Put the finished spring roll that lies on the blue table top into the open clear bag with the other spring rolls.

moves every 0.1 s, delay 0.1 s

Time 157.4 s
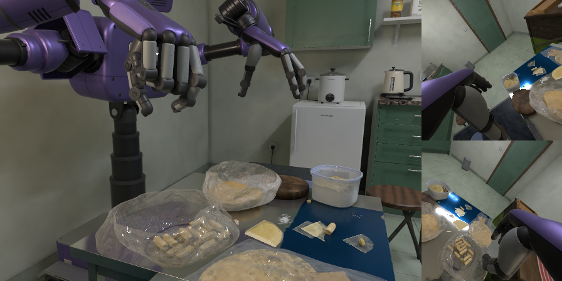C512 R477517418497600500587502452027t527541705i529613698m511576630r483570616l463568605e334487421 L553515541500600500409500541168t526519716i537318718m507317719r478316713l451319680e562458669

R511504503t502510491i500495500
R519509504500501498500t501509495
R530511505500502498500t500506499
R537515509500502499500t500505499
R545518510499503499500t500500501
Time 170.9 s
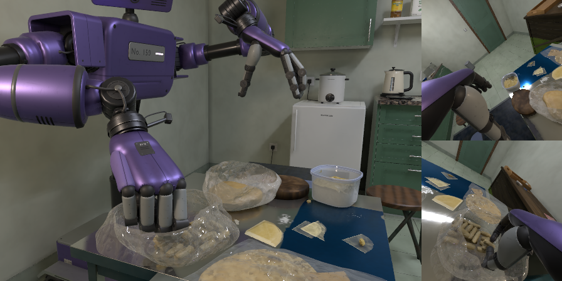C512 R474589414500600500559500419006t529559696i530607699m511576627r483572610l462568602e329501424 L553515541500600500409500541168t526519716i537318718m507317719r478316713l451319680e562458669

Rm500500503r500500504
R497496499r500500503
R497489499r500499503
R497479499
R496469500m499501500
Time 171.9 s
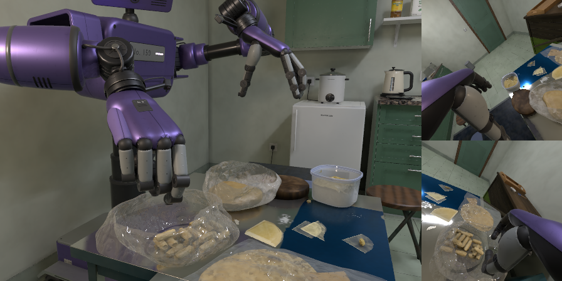C512 R474561414501600499559499419024t528547696i529617698m510576630r483570616l463568604e328484422 L553515541500600500409500541168t526519716i537318718m507317719r478316713l451319680e562458669

R494468497e512531498
R495479498i499500500m501500500
R494490498
hold
R495500498
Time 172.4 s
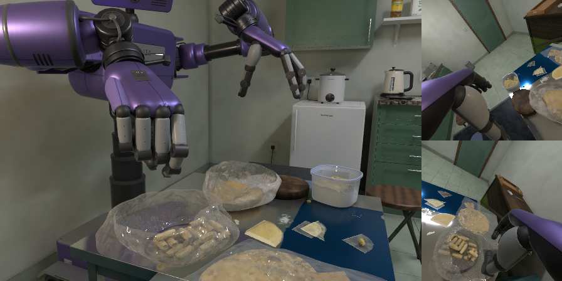C512 R473551414500600500559500419024t528546696i529618698m511576630r483570616l463568604e329482422 L553515541500600500409500541168t526519716i537318718m507317719r478316713l451319680e562458669

hold
hold
hold
hold
R496499499
hold
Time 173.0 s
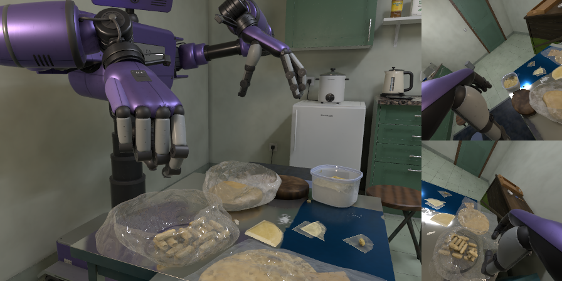C512 R473551414499600500559500419024t528546696i529618698m511576630r483570616l463568604e329484422 L553515541500600500409500541168t526519716i537318718m507317719r478316713l451319680e562458669

hold
hold
hold
hold
hold
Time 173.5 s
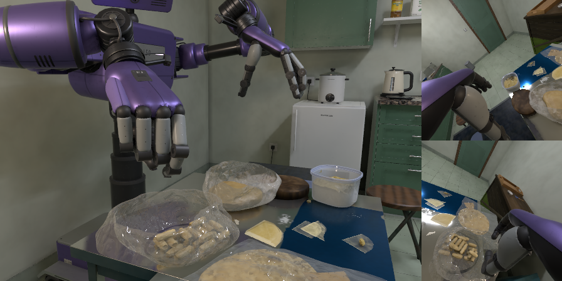C512 R473551414499600500559500419024t528546696i529618698m511576630r483570616l463568604e329485422 L553515541500600500409500541168t526519716i537318718m507317719r478316713l451319680e562458669

hold
hold
hold
hold
hold
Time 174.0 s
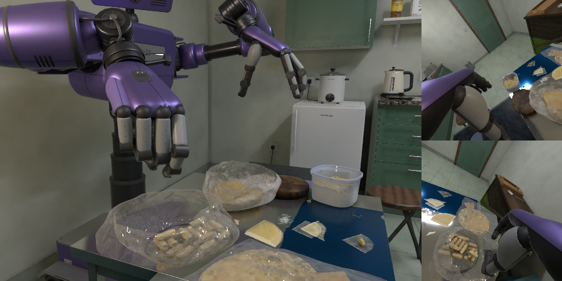C512 R473551414499600500559500419024t528546696i529618698m511576630r483570616l463568604e329485422 L553515541500600500409500541168t526519716i537318718m507317719r478316713l451319680e562458669

done
